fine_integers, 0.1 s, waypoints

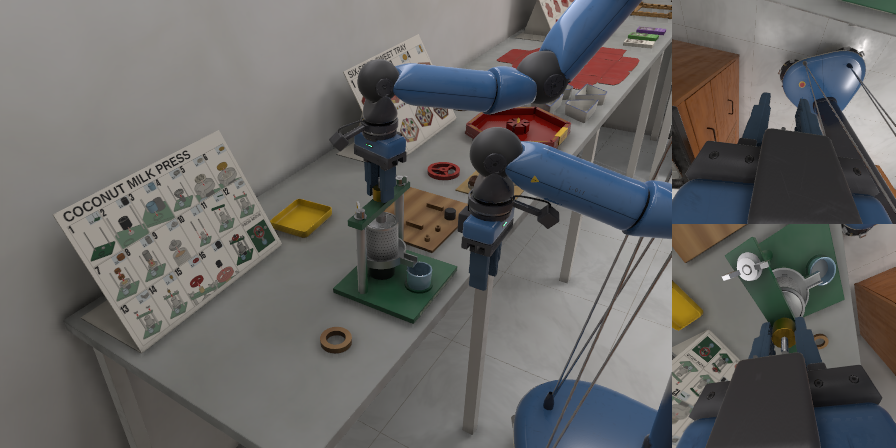R 579 6 214, 0 0 -100, -78 63 0, 29. L 380 200 175, 0 0 -100, -40 -92 0, 34. Base. Camera 436 1015 788, 19 -82 -54, -98 -19 -6
57899,600,21427,-13518,28348,-34,2883,38028,19971,17489,-30730,6348,-25,3423,0,0,0

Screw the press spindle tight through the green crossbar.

57851,637,21446,-9680,29883,-36,3783,38007,20034,17447,-30730,6349,-21,3423,5,25,2
